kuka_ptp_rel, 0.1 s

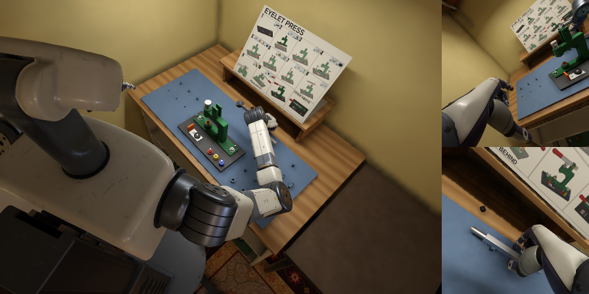R joints 34 26 -41 81 9 -73 60, 638 -242 43, 0 0 -100, 90 -43 0, 14, tips 15 27 125, 15 67 126, 6 43 74, -10 40 66, -22 39 59. L joints -30 52 21 138 50 -48 9, 420 300 221, 32 -12 -94, -88 32 -34, 71, tips 15 12 123, 15 -105 123, 6 -44 74, -10 -41 66, -22 -40 59. Torso joints 744. Base. Camera -52 -281 961, 49 16 -86, 39 -92 5

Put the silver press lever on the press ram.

R: GRIP(8.2)
R: SET_thumb({thumb_x -0.1, thumb_y 7.1, thumb_z 0.0})
R: SET_index({index_x 0.2, index_y -5.4, index_z 0.0})
L: GRIP(71.4)
